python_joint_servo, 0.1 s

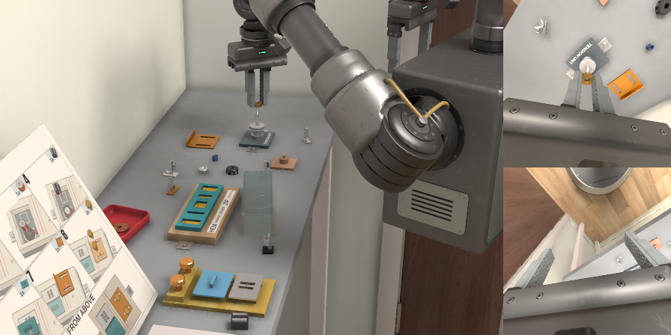R joints 164 26 -114 142 -40 49 -146, 273 -160 1051, 0 0 -100, 0 100 0, 110. L joints 125 -8 -118 77 -66 41 146, 535 -19 953, 0 0 -100, 50 87 0, 17. Torso joints 584. Base. Camera -437 1256 1562, 55 -71 -43, -79 -61 -1
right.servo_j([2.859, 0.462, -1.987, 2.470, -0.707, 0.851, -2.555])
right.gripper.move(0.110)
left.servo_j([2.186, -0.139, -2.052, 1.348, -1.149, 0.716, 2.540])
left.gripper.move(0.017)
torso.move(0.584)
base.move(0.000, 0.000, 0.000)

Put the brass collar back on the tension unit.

right.servo_j([2.858, 0.462, -1.987, 2.470, -0.707, 0.851, -2.556])
left.servo_j([2.179, -0.139, -2.053, 1.349, -1.147, 0.710, 2.542])
left.gripper.move(0.000)
